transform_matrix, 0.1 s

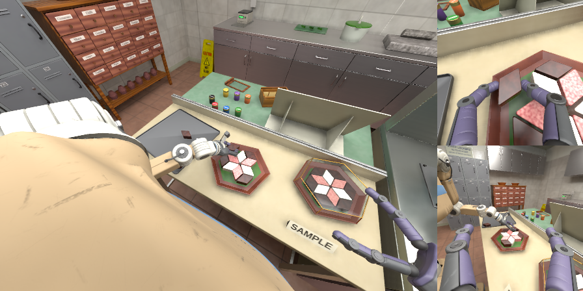R 326 -109 299, 17 98 -7, 98 -17 -2, 126, tips 0 -74 146, 0 74 147. L 438 312 38, 77 -6 -64, -7 -100 0, 36, tips 0 26 146, 0 -26 146. Base. Head 44 52. Camera 68 52 630, 44 43 -79, 69 -72 0
right matrix: 0.034 0.984 0.173 0.326 0.065 -0.175 0.982 -0.109 0.997 -0.022 -0.070 0.299; gripper: 0.126; thumb: 0.000 -0.074 0.146; index: 0.000 0.074 0.147
left matrix: 0.637 -0.071 0.768 0.438 -0.043 -0.997 -0.057 0.312 0.770 0.003 -0.639 0.038; gripper: 0.036; thumb: 0.000 0.026 0.146; index: 0.000 -0.026 0.146
base: 0.000 0.000 0.000
head: 0.765 0.909

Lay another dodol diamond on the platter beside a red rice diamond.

right matrix: 0.033 0.984 0.173 0.326 0.065 -0.175 0.982 -0.109 0.997 -0.021 -0.070 0.299
left matrix: 0.637 -0.071 0.768 0.439 -0.044 -0.997 -0.056 0.312 0.770 0.002 -0.638 0.032; gripper: 0.021; thumb: 0.000 0.025 0.146; index: 0.000 -0.024 0.146
